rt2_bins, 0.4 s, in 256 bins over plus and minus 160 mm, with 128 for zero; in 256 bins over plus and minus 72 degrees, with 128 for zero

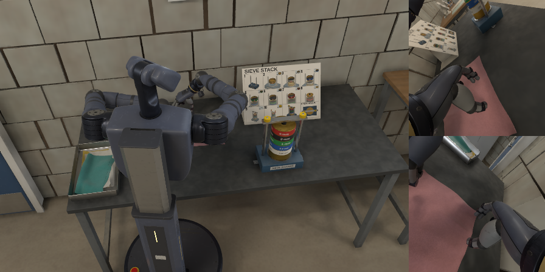R 577 -25 61, -1 3 -100, -22 97 3, 61, tips 15 9 124, 24 85 125, 7 84 126, -10 40 66, -21 39 59. L 386 -70 61, 0 -2 -100, -23 97 -2, 60, tips 15 -9 124, 24 -84 126, 6 -84 125, -10 -40 66, -22 -39 59. Base. Camera -933 -299 1324, 72 8 -69, 8 -100 -3

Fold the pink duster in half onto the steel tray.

0 136 102 126 128 128 128 93 128 128 128 128 128 128 128 128 128 128 128 128 128 128 128 134 99 126 128 128 128 96 128 128 128 128 128 128 128 128 128 128 128 128 128 128 128 128 128 128
